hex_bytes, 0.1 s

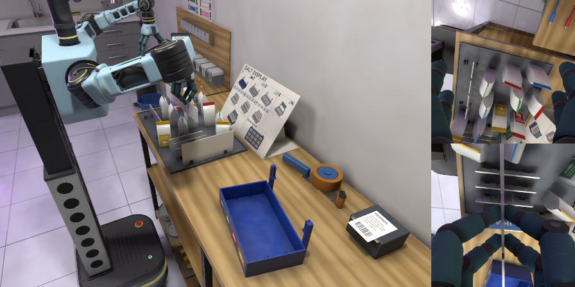R -128 513 1039, -1 100 -1, 85 1 53, 0, tips 19 -6 129, 19 6 131, -19 6 130, -19 -6 131. L -327 457 1487, 0 100 0, 76 0 64, 112, tips 19 66 131, 19 -66 131, -19 -66 131, -19 66 131. Base. Camera 768, -1 57 82, 100 1 0

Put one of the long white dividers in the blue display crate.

6DA8438187FF80FA30FFF800800800800800800800800800800800800800800800800800800000800800800800800800800800800800800800800800800
